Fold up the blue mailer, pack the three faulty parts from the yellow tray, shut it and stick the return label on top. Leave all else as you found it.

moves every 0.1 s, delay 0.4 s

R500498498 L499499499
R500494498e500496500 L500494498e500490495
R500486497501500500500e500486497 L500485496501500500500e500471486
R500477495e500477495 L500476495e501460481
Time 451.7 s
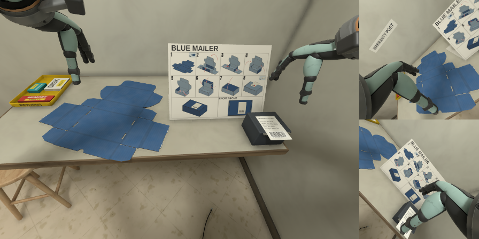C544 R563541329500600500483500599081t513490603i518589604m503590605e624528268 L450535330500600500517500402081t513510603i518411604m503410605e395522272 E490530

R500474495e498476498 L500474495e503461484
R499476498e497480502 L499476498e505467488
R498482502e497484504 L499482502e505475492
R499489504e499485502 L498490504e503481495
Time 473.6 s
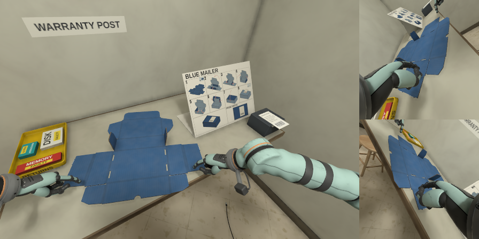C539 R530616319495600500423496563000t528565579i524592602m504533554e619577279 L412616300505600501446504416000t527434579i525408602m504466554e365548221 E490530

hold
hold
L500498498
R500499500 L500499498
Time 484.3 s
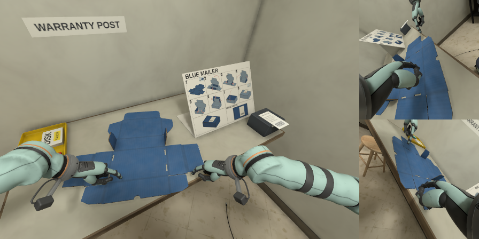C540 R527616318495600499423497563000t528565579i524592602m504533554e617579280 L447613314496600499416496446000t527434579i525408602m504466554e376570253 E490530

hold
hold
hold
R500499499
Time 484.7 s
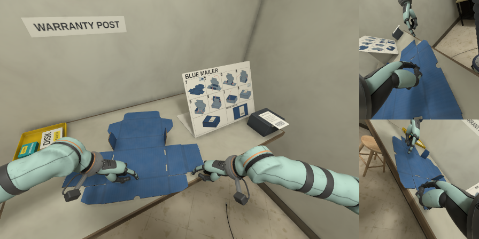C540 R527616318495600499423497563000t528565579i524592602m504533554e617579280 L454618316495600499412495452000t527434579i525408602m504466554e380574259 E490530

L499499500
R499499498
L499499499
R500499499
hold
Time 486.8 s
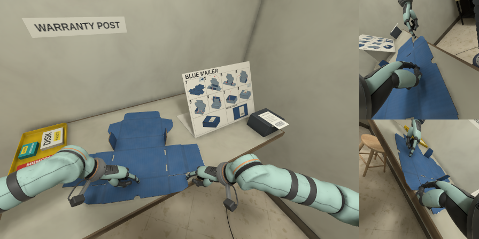C539 R522621317495600499423497563000t528565579i524593602m504533554e612586281 L453625317496600500412496452000t527434579i524407602m504466554e381578258 E490530

R493491498
R504498500
R516505502 L500499499i499502500
R521508502 L501491499
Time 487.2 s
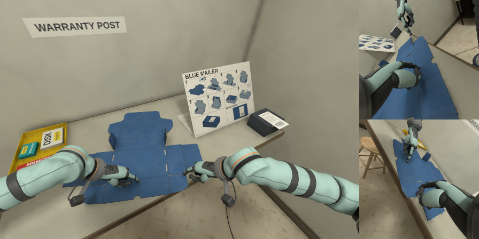C539 R518615317495600499423497563000t528565579i524593602m504533554e610584286 L453625317496600500412496452000t527434579i524407602m504466554e381578258 E490530

R520507502 L500482499
R513501501 L493475497500498500500
R506496500 L486473494500496499500i501499500
R501495499 L476480490500493499500
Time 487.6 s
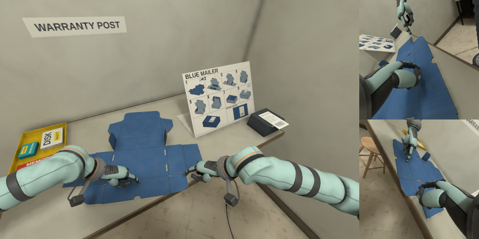C540 R523617317495600499423497563000t528565579i524593602m504533554e614582282 L453623316496600499412496452000t527434579i524409602m504466554e381577258 E490530

R500497499 L468488487500490498500
L462494485500488497500
L459497484500487498500
L458499483500487498500
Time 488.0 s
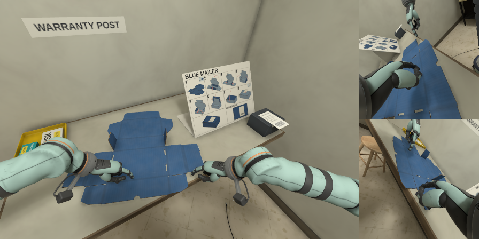C540 R527617318495600499423496563000t528565579i524593602m504533554e617580279 L445613313497600499417497445000t527434579i524408602m504466554e375570253 E490530

L458500483500487498500
L459500484500487498500
L462502485501488498500
L467508486501489498500
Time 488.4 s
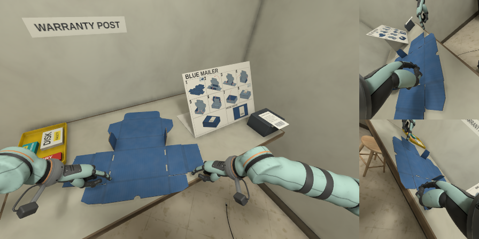C539 R527617318495600499423497563000t528565579i524593602m504533554e617580280 L430612308501600500428500431000t527434579i524408602m504466554e367561235 E490530

L473512489500491499500
L485507494
L496501497500499500500
L500499499
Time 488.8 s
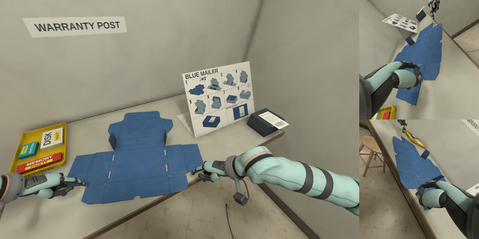C539 R527617318495600499423497563000t528565579i524593602m504533554e617580280 L411615301505600501443504418000t527434579i524408602m504466554e365548221 E490530

hold
hold
hold
hold
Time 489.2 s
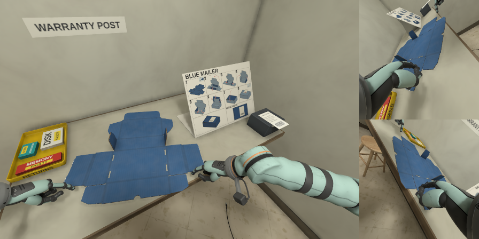C539 R527617318495600499423497563000t528565579i524593602m504533554e617580280 L409617300505600501445504416000t527434579i524408602m504466554e365546219 E490530

L502498499
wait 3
R489492500500497499500
R476486500500493499500
R467488501500490498500 L500499499
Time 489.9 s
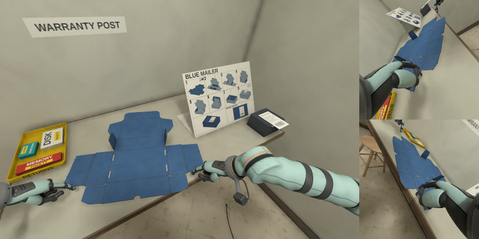C539 R527617318495600499423497563000t528565579i524593602m504533554e617580280 L409617300505600501445503416000t527434579i524408602m504466554e365547219 E490530

R462493501500488498500e465511530
R459496501501488498500
R458498501501488498500
R458498501501487498500
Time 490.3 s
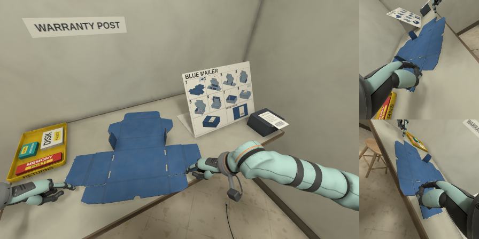C539 R518613319497600499417498556000t528565579i524593602m504533554e609581289 L409617300505600501445503416000t527434579i524408602m504466554e365547219 E490530

R459498501501487498500
R460500501500488498500
R463503501500489499500
R470509501501491499500
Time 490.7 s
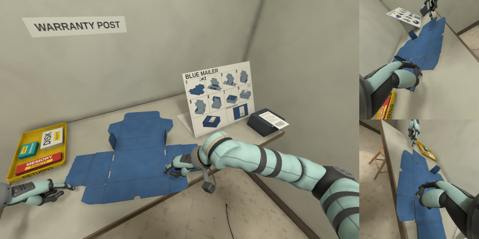C540 R499612319501600500408501539000t528565579i524593602m504533554e591584301 L409616300505600501445503416000t527434579i524408602m504466554e366546219 E490530

R478514500501493500500
R489510500e487511497
R498503499500499500500
hold
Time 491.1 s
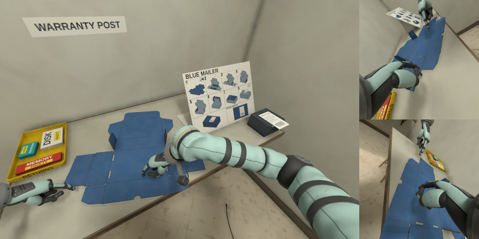C540 R482616320505600500402505521000t528565579i524593602m504533554e575585307 L409617300505600501445503416000t527434579i524408602m504466554e366546219 E490530

hold
hold
hold
R502498500
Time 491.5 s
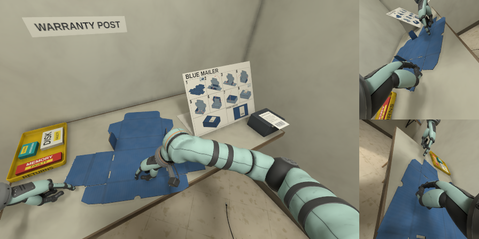C540 R480618320505600501402505519000t528565579i524593602m504533554e571587307 L409617300505600501445504416000t527434579i524408602m504466554e366546219 E490530

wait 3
R501507499 L503513499
R501515499 L505526499
R501514499 L505521500
R501510499 L505509500
